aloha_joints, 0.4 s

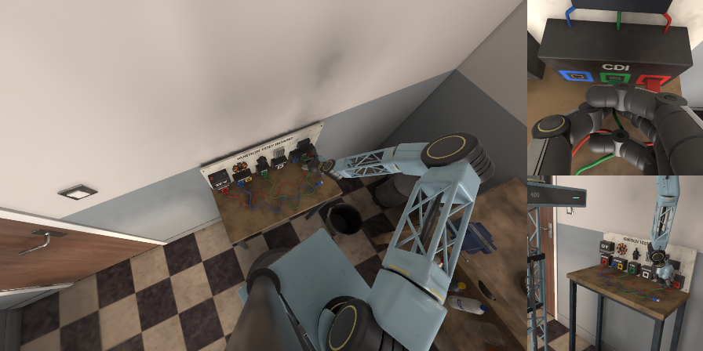R joints -18 82 30 99 -10 -19 37, 512 570 58, 10 61 -79, 99 -16 1, 2, tips 0 -16 176, 30 -19 146, 0 10 178, -30 -19 147. Torso joints 854. Base. Head 56 66. Camera -27 252 1132, 23 34 -91, 83 -56 0
[-0.314, 1.431, 0.524, 1.728, -0.181, -0.337, 0.647, 0.02, 0.000, -0.016, 0.176, 0.030, -0.019, 0.146, 0.000, 0.010, 0.178, -0.030, -0.019, 0.147, 0.854, 0.000, 0.000, 0.000, 0.982, 1.153]

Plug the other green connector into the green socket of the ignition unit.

[-0.335, 1.436, 0.527, 1.696, -0.169, -0.324, 0.650, 0.00, 0.000, -0.008, 0.175, 0.030, -0.020, 0.145, 0.000, -0.004, 0.173, -0.030, -0.019, 0.147, 0.854, 0.000, 0.000, 0.000, 0.982, 1.153]
